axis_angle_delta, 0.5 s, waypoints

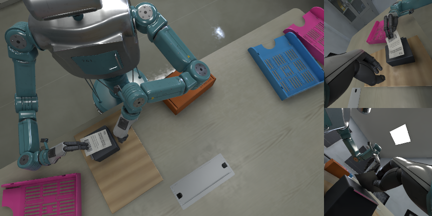R 532 -99 881, -2 88 -47, -1 47 88, 0, tips 17 42 123, 20 52 124, 5 49 125. L 509 82 918, -7 6 -100, -76 64 9, 16, tips 15 -32 124, 21 -62 125, 4 -62 125. Base. Camera 727 188 1744, -33 6 -94, 19 98 0

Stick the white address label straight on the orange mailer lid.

right position: -0.6 1.6 3.7; rotation: 0.99 0.05 -0.13 0.1; thumb: 0.2 2.3 -1.1; index: -0.1 -1.6 -0.8; middle: 0.0 -0.9 -0.5
left position: 0.0 0.0 0.0; thumb: 0.0 0.0 0.0; index: 0.0 0.0 0.0; middle: 0.0 0.0 0.0
base: 0.0 0.0 0.0
